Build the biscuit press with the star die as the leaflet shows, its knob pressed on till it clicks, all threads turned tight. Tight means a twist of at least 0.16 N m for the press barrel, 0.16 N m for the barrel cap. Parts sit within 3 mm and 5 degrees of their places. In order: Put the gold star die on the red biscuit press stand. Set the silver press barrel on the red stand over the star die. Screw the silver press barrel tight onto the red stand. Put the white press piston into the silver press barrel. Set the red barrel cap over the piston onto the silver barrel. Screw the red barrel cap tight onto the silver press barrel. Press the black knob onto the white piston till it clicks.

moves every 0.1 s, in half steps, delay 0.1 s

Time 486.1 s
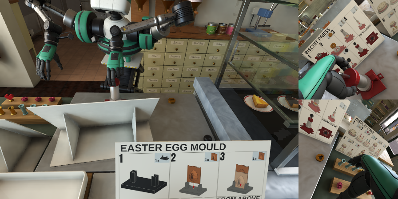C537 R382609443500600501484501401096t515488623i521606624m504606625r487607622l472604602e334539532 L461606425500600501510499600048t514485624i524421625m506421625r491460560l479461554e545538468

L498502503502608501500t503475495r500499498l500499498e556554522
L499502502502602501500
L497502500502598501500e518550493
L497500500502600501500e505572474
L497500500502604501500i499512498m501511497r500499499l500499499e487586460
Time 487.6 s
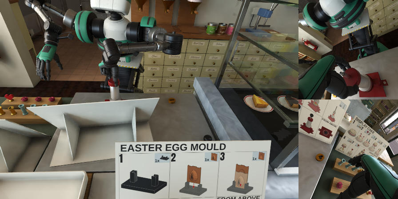C537 R382609443500600501484501401096t515488623i521606624m504606625r487607622l472604602e334539532 L461606424499600500535500406048t522485625i523421625m506423625r489457556l478458551e530566450

hold
Lt490475494i499515498
hold
hold
Lt496477495i499514498
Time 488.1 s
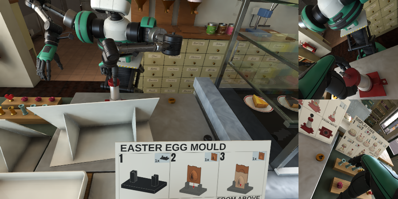C537 R382609443500600500484500401096t515488623i521606624m504606625r487607622l472604602e334539532 L461606424499600500536500407048t517485624i524421625m506422625r489457556l478458551e531567450

Lt497489498i499507499m501505499
Lt499500500i499500500m500500501
Lt500501500i500499500m500499500
L500496500500504500500t500501500i500498500m500498500
L500480500500502500500t500501500i500498500m500497499
L504462501t499502500i500497500m500496500e500480503
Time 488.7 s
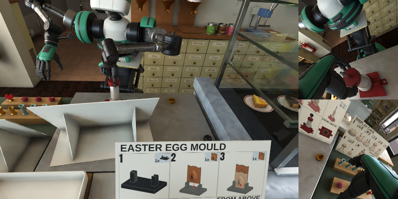C537 R382609443500600500484501401096t515488623i521606624m504606625r487607622l472604602e334539532 L461606424499600500535500406052t518487624i524419625m505421625r489457556l478458551e530567450

L518450506500492500500t498506500i500495500m500494500r500501502l500500502e517472510
L537450511500484500500t498505500i500497500r500502506l501502505e541482519
L565456517500470500500t498503500m501497500r500501504l501503505e575488537
L590470520501460498500r501503504l501502505
L608482516500450500500r501502504l500500503
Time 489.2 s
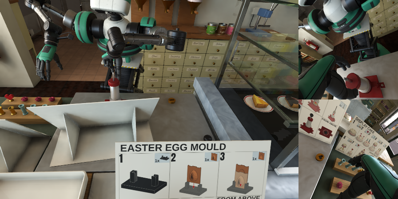C537 R382610443501600501484501401096t515488623i521606624m504606625r487607622l472604602e334540532 L467596426499600500544500410063t516492624i524415625m506415625r490459560l478460555e538562454

L613500513500444500500l500500503
L612510497500440500500r500500502
L608516484501438498500r500500502
L602526464501436498500r500499501
L596532452501436498500r500499501
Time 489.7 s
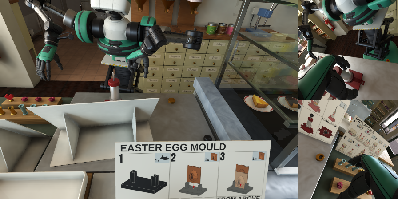C537 R382609443500600500484501401096t515488623i521606624m504606625r487607622l472604602e334539532 L495595427499600499581500441063t515492624i524415625m506414625r491461564l478461559e563566473

L589536439500436500500
L583538433500436500500e523510535
L582538431500438500500e516504525
L582538434498438499500
L587538438498438499500
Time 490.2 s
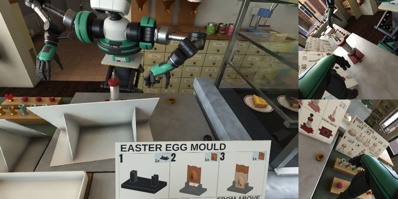C537 R382610443500600501484501401096t515488623i521606624m504606625r487607622l472604602e334539532 L518605412500600500600500493063t515492624i524415625m506414625r491460565l478461559e570570483

R500498500 L591538443498438499500
L591538443498438499500
L589540442498438499500
L586542439498438499500
L585544437498438499500
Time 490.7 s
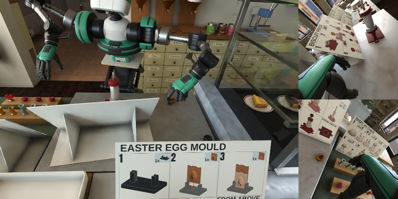C537 R382609443500600500484500401096t515488623i521606624m504606625r487607622l472604602e334539532 L540614398500600501589500545063t515492624i524415625m507414625r491460565l478461559e573573488

L584546435498438499500
L583546437498438499500
L579548439498438499500e489500474
L576546439498442499500
L567542445497450498500
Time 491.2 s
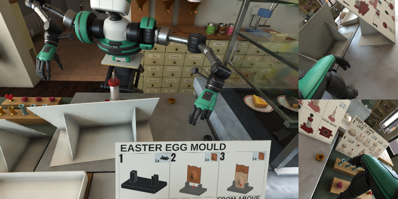C537 R382609443500600500484500401096t515488623i521606624m504606625r487607622l472604602e334539532 L562626383499600501553499585063t515492624i524415625m507414625r491460565l478461559e571574484

L554538455500458497500
L540534467500468497500
L525526476498478499500
L510516487
hold
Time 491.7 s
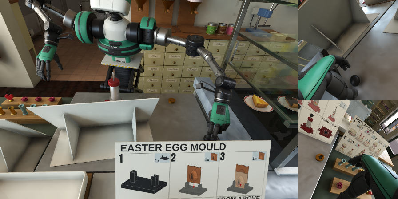C537 R382609443500600500484501401096t515488623i521606624m504606625r487607622l472604602e334539532 L575635373500600501522499597063t515492624i524415625m507414625r491460565l478461559e567576477

L498500499
hold
hold
L502508501500498500500t500494500i500505500m500505500
L504518501t500490500
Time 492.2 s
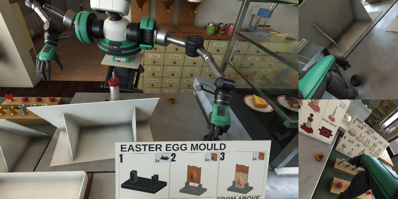C537 R382609443500600500484501401096t515488623i521606624m504606625r487607622l472604602e334539532 L576636373500600500521500598063t515492624i524415625m507414625r491460565l478461559e566576477

L507528500t500495500i500505500m500505500
L506530499t500496500i500505500m500505500
L502532501t500497500i500505500m500505500
L502528501i500501500m500501500
L500522500t500489498i500505499m500505499r499500498l501500499
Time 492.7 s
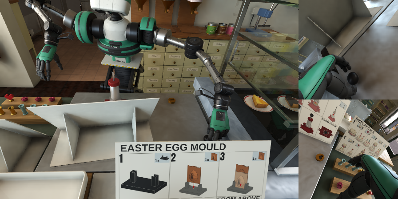C537 R382609443500600501484501401096t515488623i521606624m504606625r487607622l472604602e334539532 L577643373500600500520500598046t515484625i524423625m506423625r491460565l478461559e566578476

L500516500t500499500i500501500m500501500r499500501l501500501
Lt500493499i500505500m500505499r500500499l500500499
L500502500t500504501i500499501m500499501r500500501l500500501
Li500499500r500500501
hold
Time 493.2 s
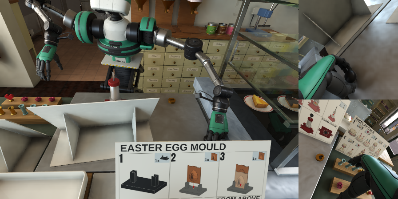C537 R382609443500600500484501401096t515488623i521606624m504606625r487607622l472604602e334539532 L577646373500600500520500598038t515479624i524426626m506425625r490460565l479461559e565580475

hold
L497496500t500494500i500506500m500506500
L494494498t500488500i500512500m500512500
hold
Lt500492498i499502499m500503498r500500499l500500499
Lt502479493i498506497m499506496r500500497l500500497
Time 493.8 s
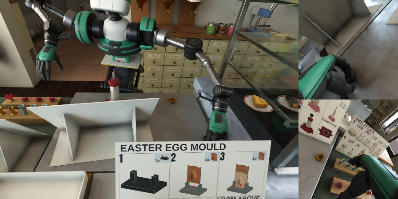C537 R382609443500600500484501401096t515488623i521606624m504606625r487607622l472604602e334539532 L576646372500600500520500598031t515477625i524431626m507432626r490460566l479461560e565579475

Lt504469488i498511496m499510494l501500497
Li499514496m499513495r500500497
L499496502t503472490i498518496m500515495r500500497l501499498
L489482504l501500498
L474464511r500500497l500500498
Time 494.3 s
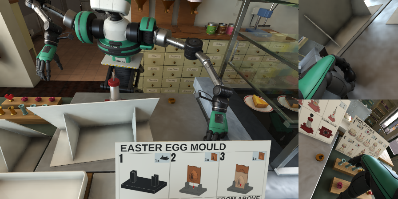C537 R382609443500600501484501401096t515488623i521606624m504606625r487607622l472604602e334539532 L576646372500600500520500598029t516473624i524429625m506430625r490460562l479460556e565579475

L454444521i498517495r500500497l500500498
L437432527
L423426532r500499497l500499498
L415424536500500500500
L412424537e517480530
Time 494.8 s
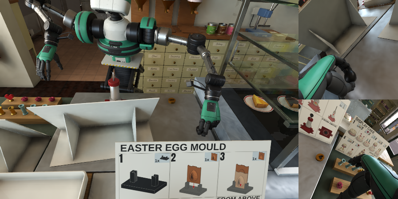C537 R382609443500600501484501401096t515488623i521606624m504606625r487607622l472604602e334539532 L564632377500600500520500598028t515474624i524429625m506431625r490460559l479460553e571575484

L411426535r500499499l500499498
L409428537
L408430539
L408430539501502498500r499499499
L407430537
